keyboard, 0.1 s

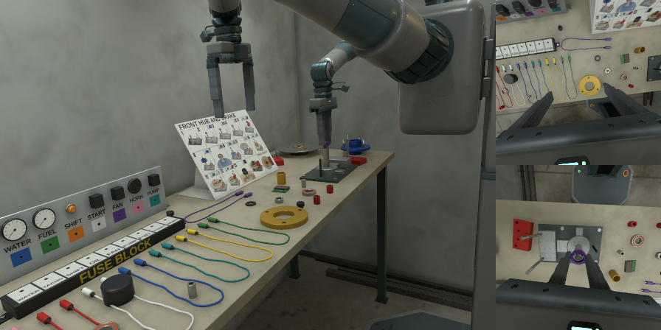R 272 258 1310, 0 100 0, -65 0 -76, 37. L -38 75 918, 0 100 0, 56 0 83, 128. Base. Camera 394, -2 24 97, 100 9 0

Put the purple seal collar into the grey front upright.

R> f13 x10
